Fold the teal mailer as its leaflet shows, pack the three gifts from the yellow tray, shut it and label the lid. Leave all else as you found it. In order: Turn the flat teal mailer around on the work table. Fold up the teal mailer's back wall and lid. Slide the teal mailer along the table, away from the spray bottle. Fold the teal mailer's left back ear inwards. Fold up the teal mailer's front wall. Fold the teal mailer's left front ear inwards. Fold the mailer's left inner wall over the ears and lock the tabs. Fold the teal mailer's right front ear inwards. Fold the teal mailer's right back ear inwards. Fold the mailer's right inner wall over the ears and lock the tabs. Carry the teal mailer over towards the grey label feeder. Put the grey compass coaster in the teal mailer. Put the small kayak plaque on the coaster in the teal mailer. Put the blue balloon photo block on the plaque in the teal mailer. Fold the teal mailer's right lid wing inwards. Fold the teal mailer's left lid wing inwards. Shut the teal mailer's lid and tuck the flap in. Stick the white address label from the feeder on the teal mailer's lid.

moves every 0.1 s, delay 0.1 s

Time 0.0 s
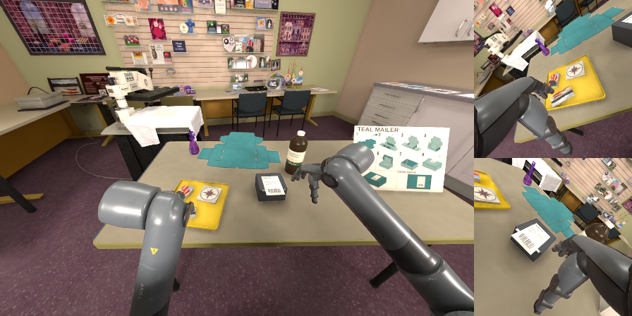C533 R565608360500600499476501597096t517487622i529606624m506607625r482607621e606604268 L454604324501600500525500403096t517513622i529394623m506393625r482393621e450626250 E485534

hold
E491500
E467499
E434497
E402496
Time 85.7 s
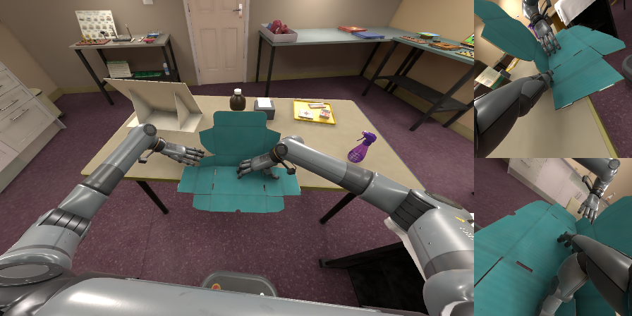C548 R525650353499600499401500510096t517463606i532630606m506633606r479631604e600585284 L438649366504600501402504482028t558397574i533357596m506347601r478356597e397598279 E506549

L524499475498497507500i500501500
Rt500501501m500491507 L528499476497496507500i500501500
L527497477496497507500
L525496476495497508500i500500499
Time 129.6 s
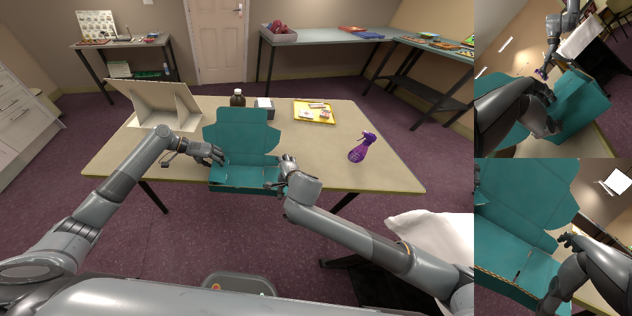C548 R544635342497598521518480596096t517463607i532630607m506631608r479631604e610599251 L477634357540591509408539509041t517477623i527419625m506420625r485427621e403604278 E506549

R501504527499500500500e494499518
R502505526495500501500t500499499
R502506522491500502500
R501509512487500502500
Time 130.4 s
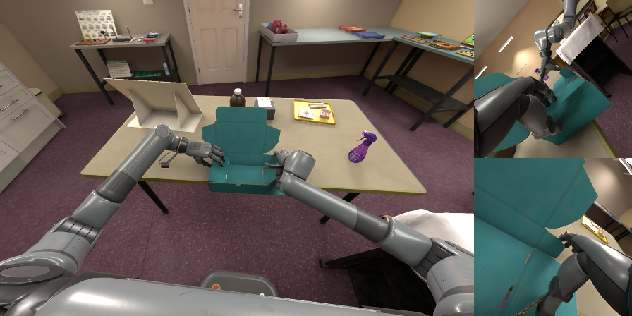C548 R545641352493600503518499598096t516463606i532631605m506631607r479631604e607598262 L477634357540591509408539509041t517477623i527419625m506420624r485427621e403604278 E506549

hold
Ri499495504
R500504500
Ri499494505
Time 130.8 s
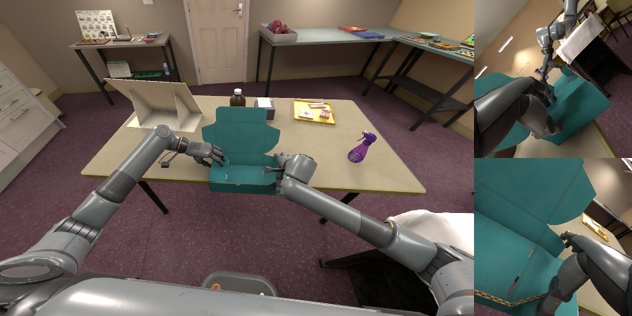C548 R544641349493600502518499598096t517463606i532633603m506631607r479631604e607598260 L477634357540591509408539509041t517477623i527419625m506420624r485427621e403604278 E506549

R499504499i500496503m500494505r501494505 L497508501i500506500
R497504498t499500500m500489509r501489509 L497506501t500504501i500504500m500502500r500497500
R495503497t500505504i500495504m500499500r501495505 L497504500t500507501i500503500m500501500r500495500
R494502496 L498502500t500508501i500502500r499494500
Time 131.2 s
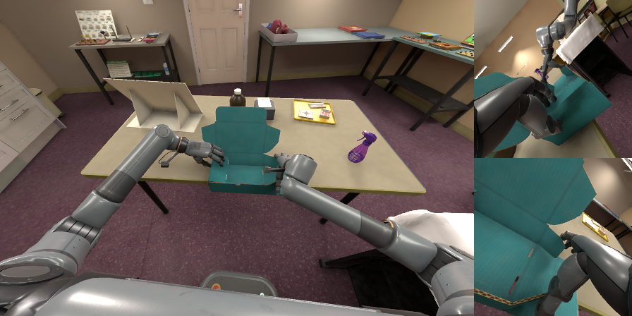C548 R544641349493600502519499598096t517463606i532633604m506626612r480626608e607599260 L476634357540591509408539509041t517477623i527419625m506420624r485427621e402604278 E506549

R493501496 L498501500
R493502495t500501501 L498499500i500503500
R493501496 L498497500
R494501496t500501501i500495504m500498502r500498501 L499496500i500503499
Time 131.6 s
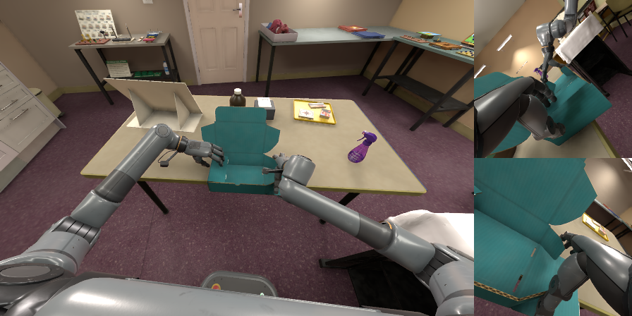C548 R542640347493600502519500598096t517467609i532630606m506629608r480625609e607599259 L476633357538592509408538508048t517485624i527420625m506421625r485421621e402603278 E506549

R495500496t500502501 L500496500
R495499496t500503502i500496503r500497502 L500496500
R496499497t500504502i500497502m500498502 L500496500
Ri500497502r500498502 Lt500499499i500499500
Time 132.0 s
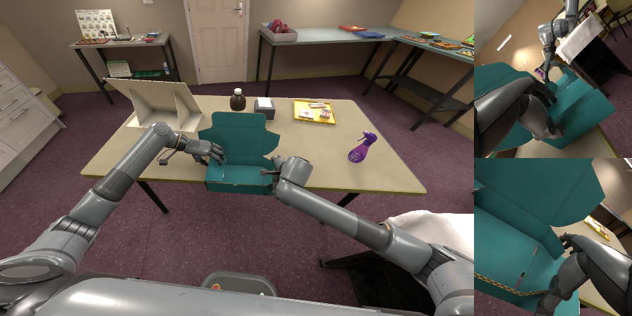C548 R540640345493600501519500598096t516468610i531626609m506627610r480623611e606600259 L476631357538592509408537508047t517486624i526423624m506421625r485421621e402602278 E506549

Rt500503502i500497502m500498502r500498502
Rm500498501 Li500499501
Rt500502501m500498501r500498501 Lt499499500
Rt500502501i500498501
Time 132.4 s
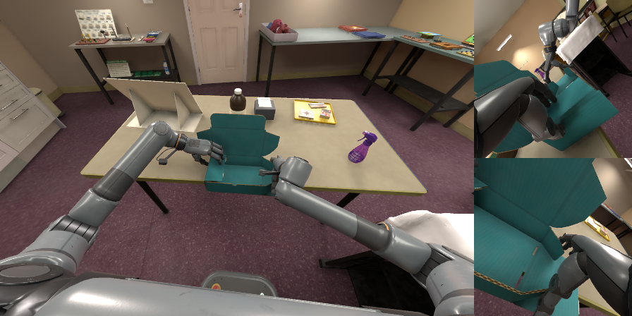C548 R539640345493600501519500598096t517471612i531623611m506625612r481621613e606600260 L476631357538592509408537508048t517486623i526422624m506421625r485421621e402602278 E506549

Rm500499501
L501499499
L501499498t500498500
L500500499t500498500i500499500
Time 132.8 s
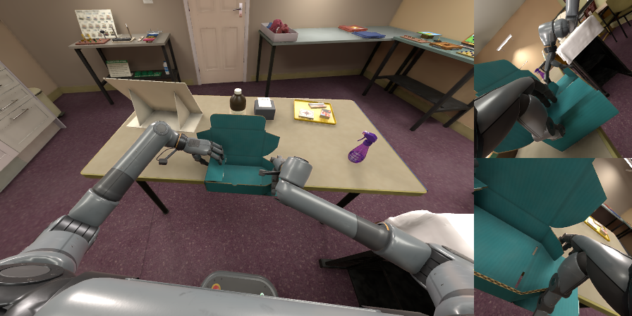C548 R539640345493600501519500598096t517472613i531622612m506624613r481619613e606600260 L476630357538592509408537508048t516486624i526422625m506421625r485421621e402602278 E506549

hold
hold
L500506501502500501500t500499500i500503500m500502500r500502500
L500511502504501501500i499506500m500505500r500505500
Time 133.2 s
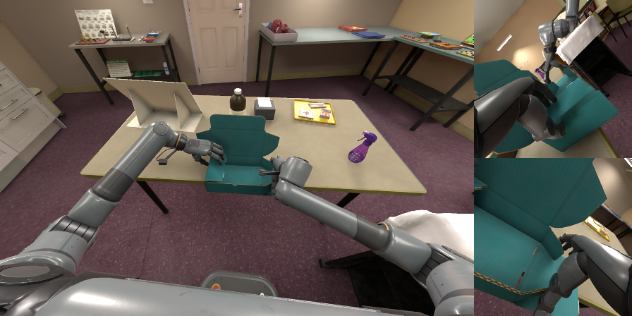C548 R539640345493600501518500598096t517473613i531622612m506624613r481619613e606600260 L476630356538592509408537508048t516486624i526421625m506421625r485421621e402602278 E506549

Rt499501500i501499501 L500514503505502502500i500505500
Ri501499501 L499515503505501502500i500502500m500505500r500505500
Ri501499501 L499515503505501502500i500499500m500505500r500505500
Ri501499501 L499514503505501502500t501493499i500505499m500501499r500505500
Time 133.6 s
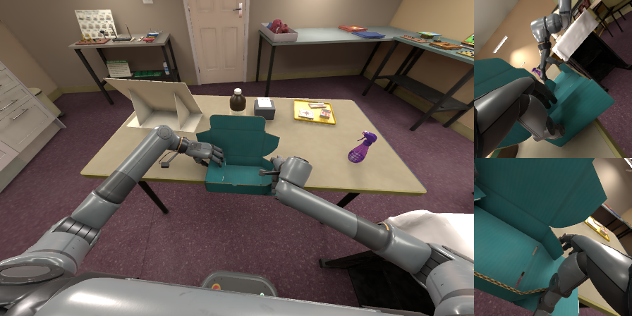C548 R539640345493600501518500598096t516473613i531622612m506624613r481619613e606600260 L476636358536592514407535512044t516485624i526424625m506426624r485426621e402604277 E506549

Rt500501501i501499501 L499509503505500503500
Ri501499500 L499505501504499504500t501493499i499507499m500500499r500503500
Ri501499500r500499501 L499504500503499505500t500495500
L499505500503498506500i500505500m500501501r500502500
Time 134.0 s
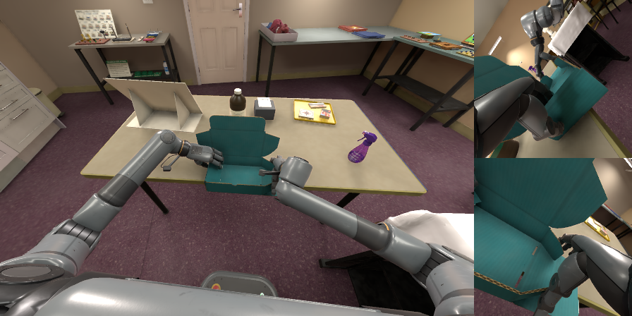C548 R539640345493600501518500598096t516473613i531622613m506624613r481619613e606600260 L475640359532592521406530515037t517480623i526427624m506428624r485431621e402604276 E506549

L501506500503497510500t500495500i500505500m500502501
L503508500502496514500t500494499i500505499m500503500r500502500
L504508500502495516500t500493499i500506499m500504499r500503500
L504507500501495515500t501491498i500506499m500504499r500503500
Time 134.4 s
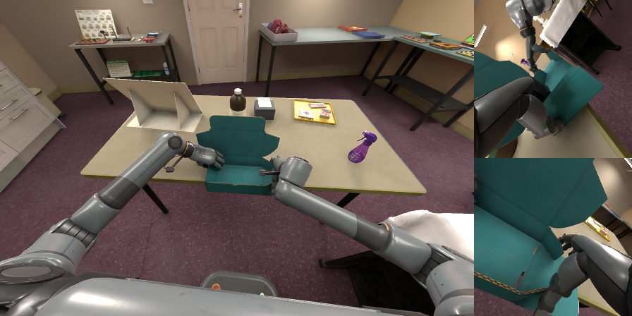C548 R539640345493600501518500598096t516473613i531622612m506624613r481618614e606600260 L475642359517595525402515512030t517477623i526431624m506429624r486433621e401603276 E506549

L504505500501497509500t501491499m500503500
Lt502490498i500504499m500503500r500502500
Lt501492499i500502500r500502500
Lt501496499i500501500m500501500
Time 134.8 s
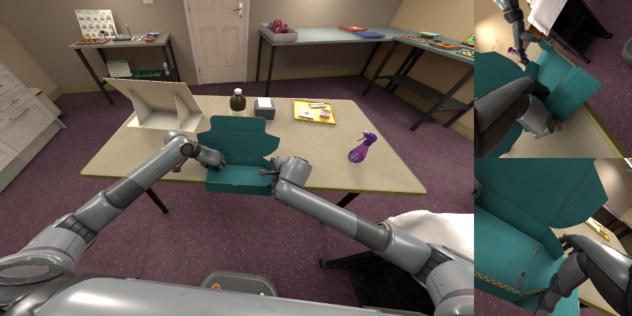C548 R540640345493600501518500598096t516474613i531622612m506624613r481618614e606600260 L475644359502596528400500508023t516474623i525436624m506433624r486436621e401602278 E506549

Rt501500501 Lt501499500i500499500m500499500
Ri500499501 Lt502493499i500502500m500501500
Rt501500500 L501502500t502484496i500506498m500503499
L500501500t502483496i499507498
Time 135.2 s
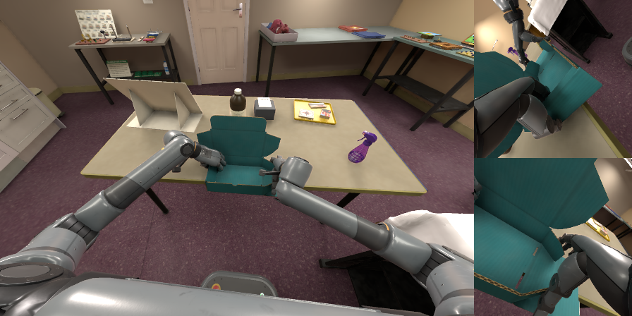C548 R539640345493600501518500598096t516474614i531622612m506624613r481618614e606600260 L476644359502596528400500508023t516475623i525435624m506434624r486437621e401602278 E506549

Rm500499501 L500501500t502482495i499509498m500505499r500502500
L500501500t503484496i499510498r500503500
L500500499t503484495i499511497m500505499
L500500499t503483495i499511497m500505499r500504499
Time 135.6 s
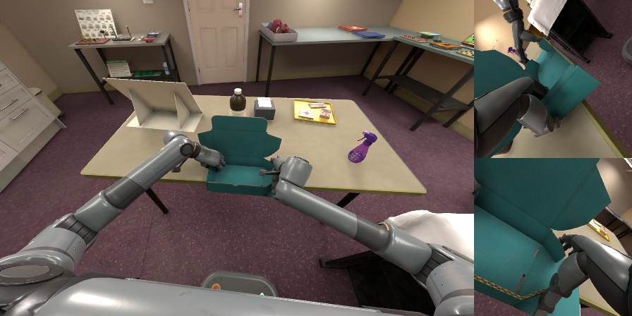C548 R539640345493600501518500598096t516473613i531621613m506623614r481618614e606600259 L475644359502596528400500508014t516468622i525438624m506438623r486438621e401602278 E506549

Rt501501501 L499500500t503481494i499512496m500506498r500505498
L499500500t504480493i499513496m500506498
Lt504480493i499513496m500507498
Lt504479492i499514495
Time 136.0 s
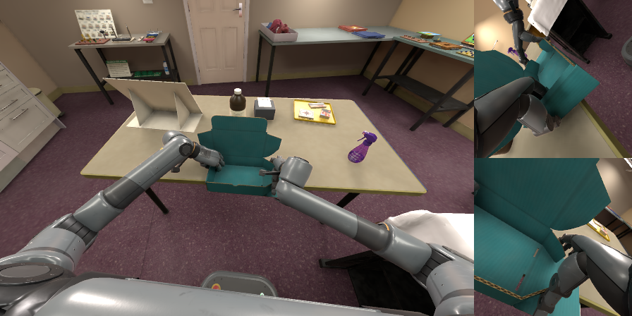C548 R539640345493600501518500598096t516474614i531621613m506623614r481618614e606600259 L475644359502596528400500508012t516467622i525439624m506439623r486440621e401602278 E506549

Lt504477492i499515495m500508497
Lt505477492m500508497
R503499500e504496501
R510496500500501500500 Le498497502
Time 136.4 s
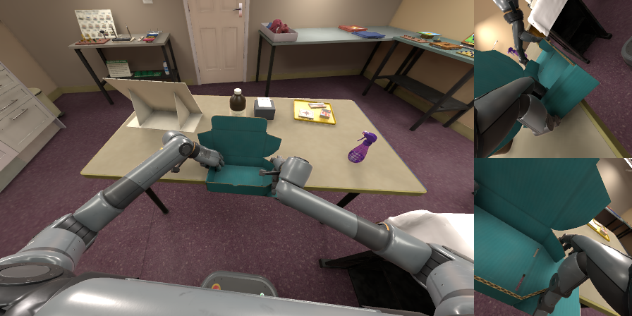C548 R539640345493600501518500598096t516474614i531621613m506623614r481618614e606600260 L475644359502596528400500508010t516466622i525440624m506440624r486440621e401602278 E506549

R515492499t500499499i500501499m500501499r500501499
R514488499500501500500t500498498i500502498m500502498r500502498
R511484498t500497497i500503497m500503497r500503498 L500500500500500500500
R507483497500501499500t500493495i501506495m500507494r499508494
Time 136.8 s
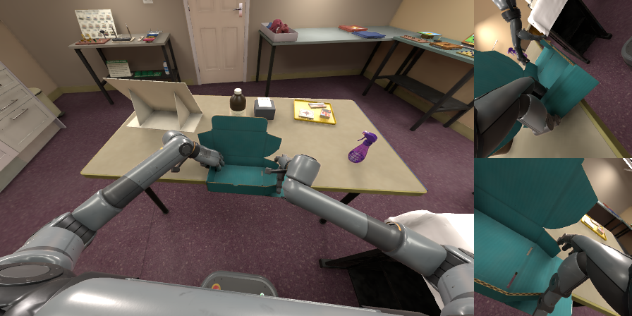C548 R544637345493600501519500598096t517473613i531622612m506623613r481619613e609597258 L475644359503596527400500508010t516466622i525440625m506440624r486440621e400601278 E506549

R501485494t500492495i501506496r499508494
R496491488501500500500i501505497r499507494 Li499515494m500509496
R492497484502500500500t500496497i500503498m500502499r499505495
R490500483502500499500t500498498
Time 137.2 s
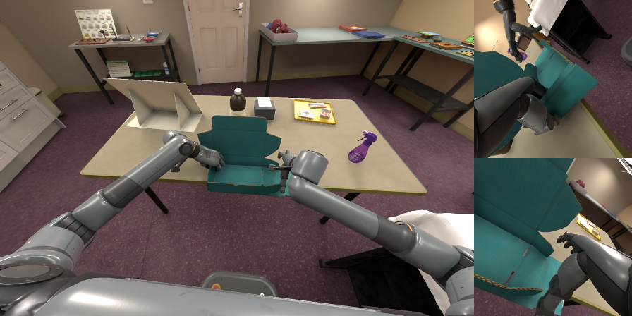C548 R545630341493600502520499598096t516466608i532628607m506630608r480627607e611595256 L475644359503596527400500508010t516466622i525440625m506440624r486440621e401601278 E506549

R491500486502500500500
R495500493501500500500
Lt504481493i499514495m500508496
Lt504487496i499511496m500507497r500502499
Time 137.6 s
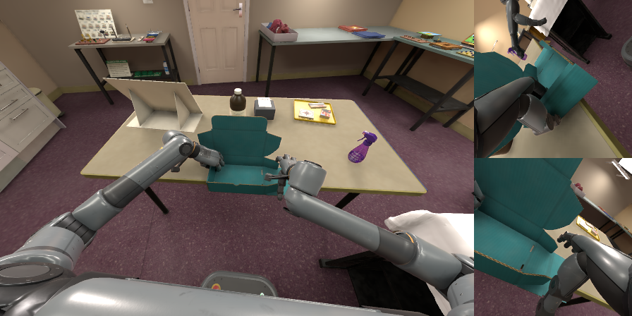C548 R542630336494600505520496598096t516464607i532630606m506631608r480630604e611597254 L475644359502596527400500508009t516466622i525440625m506440624r486441621e401601279 E506549

hold
Lt504484495i499512496
R500500501500499500500 Lt504479492i499514494m500508495
R499500501500493500500 Lt504478491i499515494m500509495
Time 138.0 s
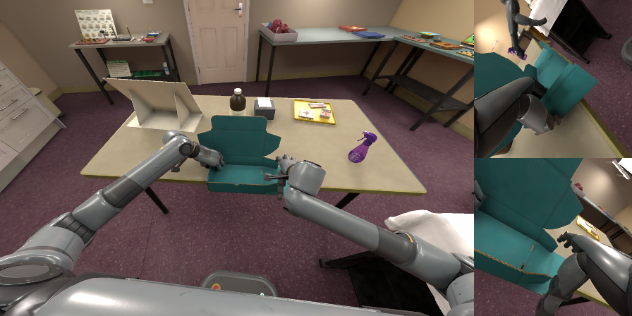C548 R542630336494600505520497598096t516464607i532630606m506631608r480630604e611597254 L475644359502596527400500508010t517467622i525440625m506440624r486441620e400601279 E506549

R497500502500486500500 Lt504477491i499516494m500510495
R497500502500483500500e511486498 L500500499t504483495i499513496m500508497r500501500
R498500502500483500500 Lt504486496i499511496
R497500502500483500500
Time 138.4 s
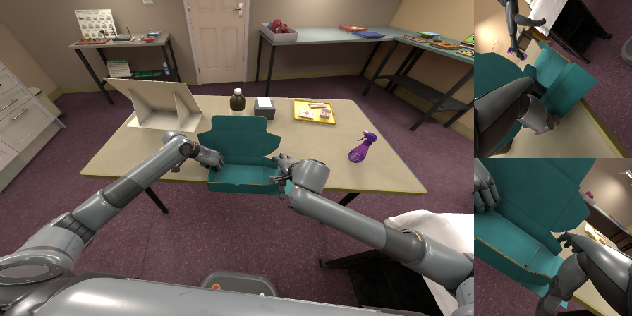C548 R541630337493600504503497600096t516464607i532630606m506631608r480630604e614593254 L475644359502596527400500508009t516466622i525440625m506441623r486441620e400601278 E506549

R497500502500482500500
R497500502500482500500
R497500502500483501500
R496500503500483501500 L499500499
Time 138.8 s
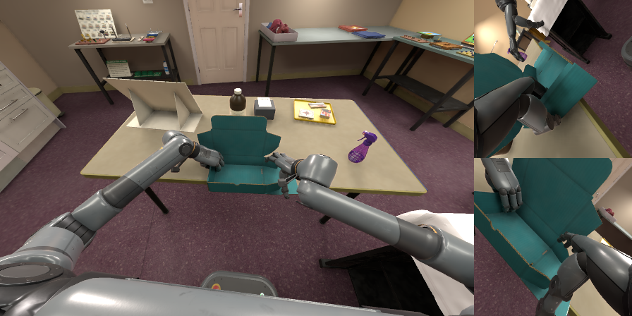C548 R540631338493600502475497597096t516464607i532630606m506631608r480630604e617587254 L475644359502596527400500508009t517466622i525440625m506441624r486441621e400601278 E506549

R496500503500482500500
R496500503500483500500
R496501503500483500500
R496501504500483500500
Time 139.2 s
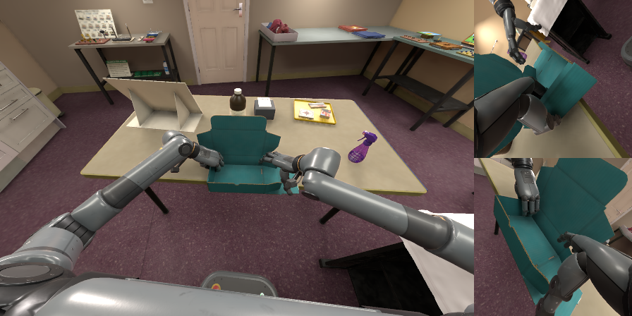C548 R538631339492600500450497587096t516464607i532630606m506631608r480630604e619582256 L474644358502596527400500508009t517466622i525440625m506441624r486441621e400601278 E506549

R495501505500483499500 L500500499
R494502506500482499500
R492501507500482499500e495492518
R490502508500483499500e493493520
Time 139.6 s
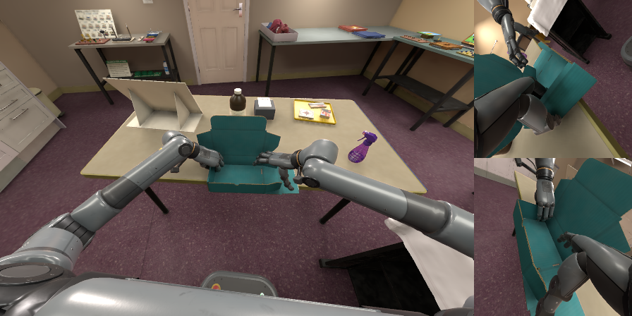C548 R536631341494600498429497570096t516464607i532630606m506631608r480630604e619577262 L474644358502596527400500508009t517466622i525440625m506441624r486441621e400601278 E506549

R489503509500483499500 L501500500
R488504510501483498500
R487504512501483498500
R488504512500482498500
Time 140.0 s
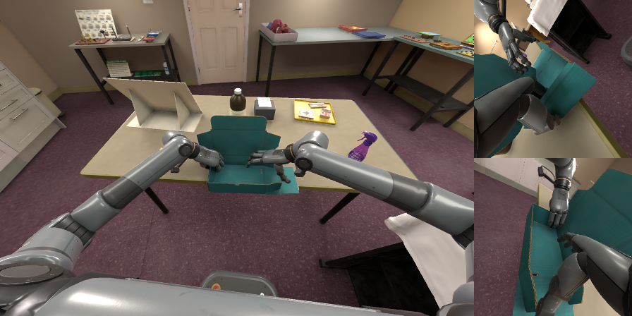C548 R531633345497600497413499549096t516464607i532630606m506631608r480630604e614576271 L475644358502596527400500508009t517466622i525440625m506441624r486442620e400601278 E506549

R488503512501482498500 L500500499
R487503512501483498500
R488504511500484498500
R492502506500489499500 Lt502485496m500508496r500502500
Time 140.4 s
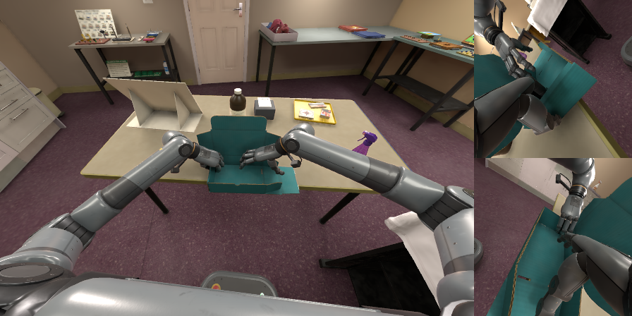C548 R525635351500600497403501524096t516464607i532630606m506631608r480630604e606577282 L475644358502596527400500508009t517466622i525440625m506441624r486442620e400601278 E506549

R497500502
Lt502484495m500509495
Lt503486495r500502499
R500503500
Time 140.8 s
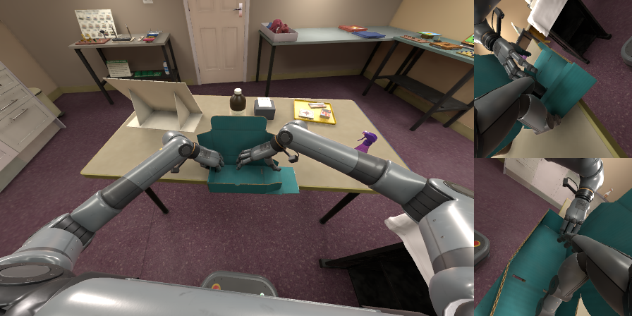C548 R523635352501600497401502514096t516464607i532630606m506631608r480630604e602578285 L475644358502596528400500508009t517466623i525440625m506441624r486442621e400601278 E506549

R500518502500499500500 Lr500502499
R499534504500498500500
R500535504500498500500 L500500500
R500526502
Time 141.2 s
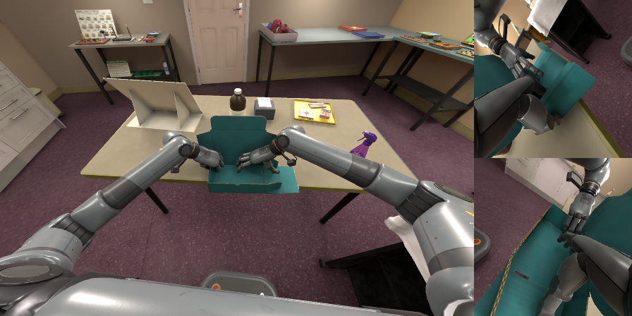C548 R523643353502600496401502513096t516464607i532630606m506631608r480631604e600581286 L475644358502596527400500508009t517466622i525440624m506442623r486443620e400601278 E506549

R500520500
R500517500501500500500
R500515499t501499499
R501514499 Lt502482494i500512496
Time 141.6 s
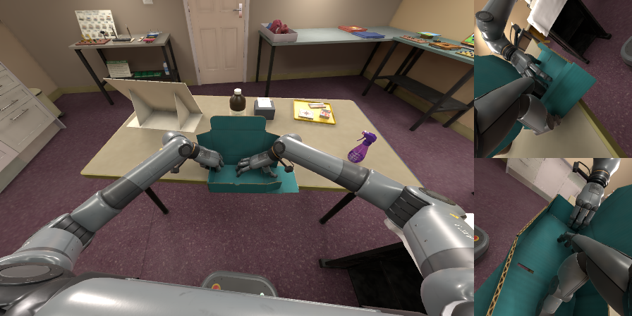C548 R523650355500600498401500511096t517463606i532630606m506633605r480631604e598585286 L474644358502596528400500508009t517467622i525440624m506442623r487443620e400601278 E506549

Rm500497503 Lt503480493i499513495m500509495
Rm500497504 Lt503477492i499514495m500510495r500502499
hold
Rm500496505 Li499514495m500510495
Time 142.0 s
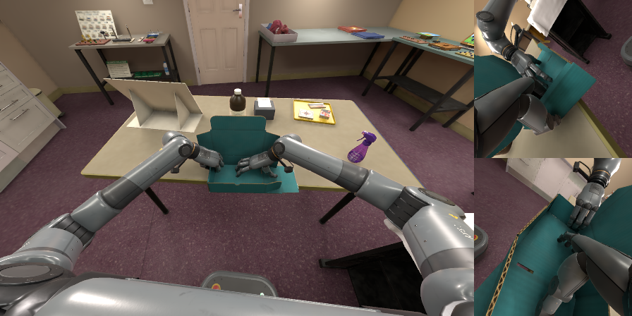C548 R523651355500600499401500511096t517463606i532630606m506633605r480631604e598585286 L474644358502596528400500508008t516466622i525441624m506442623r487443620e400601279 E506549

hold
Rm500495505 L502500501
Rt499500500m500495505 L503500501500499500500
Rm500495505 L503500501
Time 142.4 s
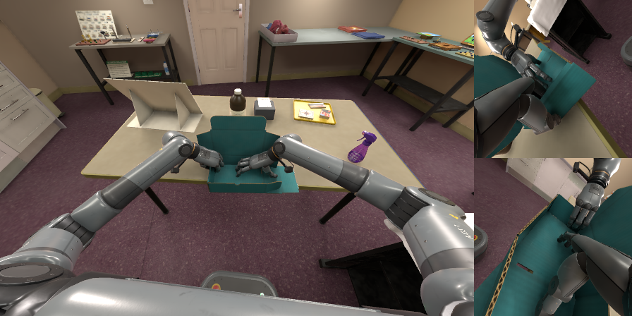C548 R523650355499600499401499511096t517463606i532630606m506633606r480631604e598585286 L474644358502596528400500508007t516466623i525441625m506443623r487443620e400601279 E506549

Rm500495506 L504500502499499500500
Rm500494506 L505499502
R502514498m500494506 L506499502500499499500
Rm500494506 L506499502t504476491r500501500
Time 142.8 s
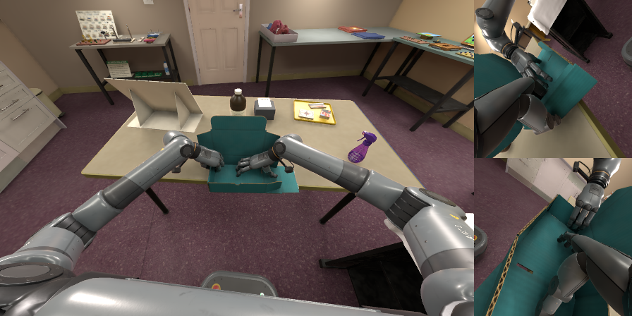C548 R523650355499600500401499511096t517463606i532630606m506632607r480631604e598585286 L475644359501596527400499506007t516467623i524443624m506443623r487444620e401601279 E506549

L506499502500499499500
Rm500493506
L506499502
hold
Lt503475490r500502499
Rm500492505 L505500502501501499500t503477492i500509496m500507496
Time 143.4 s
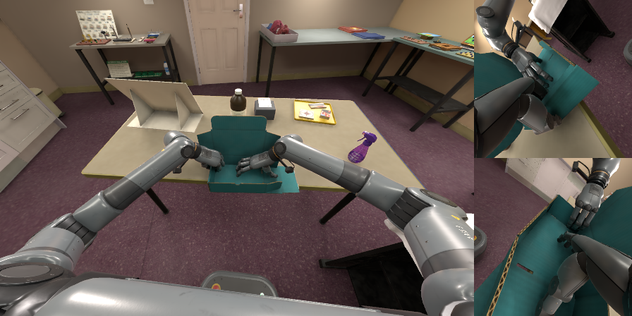C548 R523650355499600500401499511096t517463606i532630606m506632607r480631604e599585286 L476644359500596527400499504008t516468623i524444624m506444622r487444620e401601279 E506549

L503499501506502496500t503481493i500507497m500506497r500501500
Rt499501501 L501498500512503493500t503483495i500505498m500504498r500499501
L499497499515503492500t502485495i500504498m500503498
L498497499516503492500t501487496m500503498r500501500
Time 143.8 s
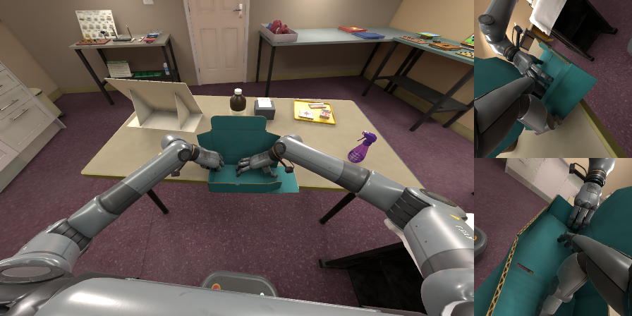C548 R523650355499600499401499511096t517463606i532630606m506632607r480631604e599585286 L475643358506593536400504507008t517469623i524443624m506444622r487444620e399602274 E506549

Rt500501501m500491506 L498498499516503492500t501488497m500503499
R502514499 L497499499516503493500t500489497i500505499m500503499
Rm500490506 L497502499516503495500t500492498i500503500m500501500r500501500
L498505499514503496500t499493498
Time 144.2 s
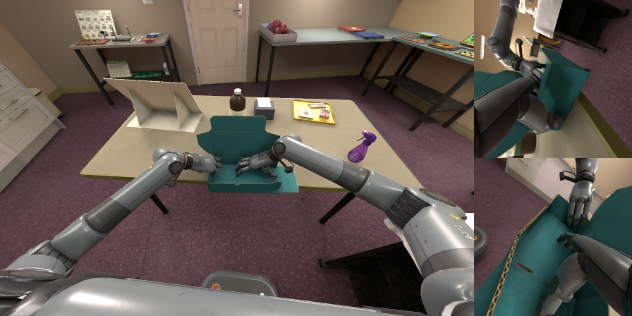C548 R523650355499600499401499511096t517463606i532630606m506633607r480631604e598585286 L475643358518581556402513513009t518468623i525442624m506443623r487444621e396605263 E506549

L498508499509502497500
Rm500490506 L499511500504501499500t499494498
L499514501501500500500
Rm500489506 L499517501500500501500t500492498i500504498r500502499
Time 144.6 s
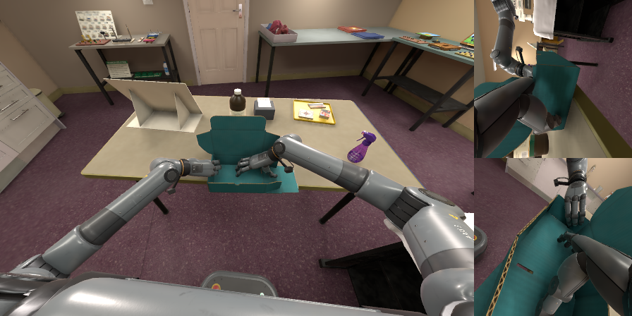C548 R523650355499600500401499511096t517463606i532630606m506632607r480631604e598585286 L474643358523570567403515518009t517468623i525441625m506442624r487443621e395606258 E506549

L499518501501498503500t501490497i500506497
L500518500501495506500m500501500
Rm500489507 L501518500502494507500t502490497i500504499m500502500
L502517500503494507500
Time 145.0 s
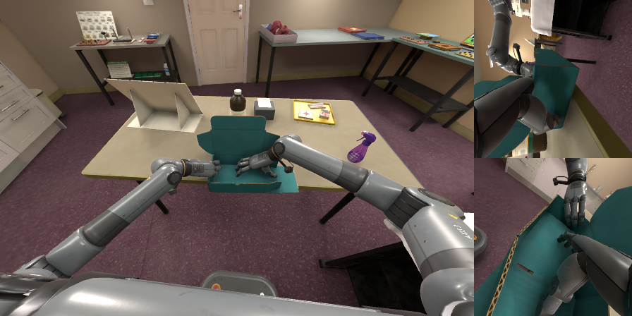C548 R523650356499600500401499512096t517463606i532630606m506632607r480631604e598585287 L474644359518572567402512513006t516466622i524444624m506443623r487443621e396607258 E506549

Rm500488507 L502517500502494507500
R502514499 L502517500502494507500
L501516501502496505500
hold
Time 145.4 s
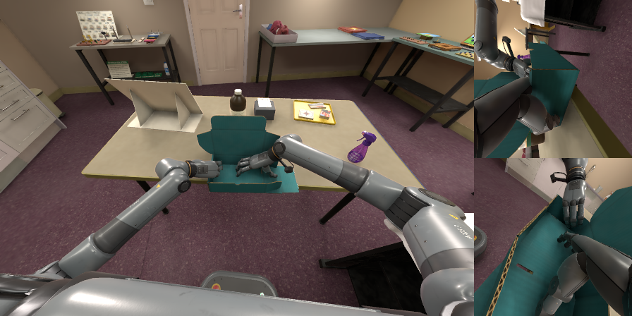C548 R523650356499600500401499512096t517463606i532630606m506632607r480631604e598585286 L475644358505571570400502505005t515466622i524444624m506444624r487444621e401612256 E506549

hold
R502509499m500487507 L500510500499500500500
R502504499 L501506500498500500500
R502498500m500487507e501493504 L501503499498500501500
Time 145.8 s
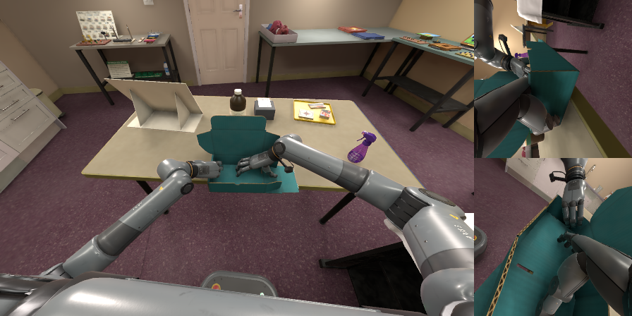C548 R523650355499600499401499512096t517463606i532630606m506632607r480631604e598585286 L475644358503572570400501504005t515466622i524445624m506444624r487444621e402612255 E506549

R503494500 L501499498
R501495498 L500499499499501500500
R498497495499502498500m500496502 L498499500499503500500t502492498
R497498494499504499500t500499499m500499500 L496499501499503500500t501494499m500501500
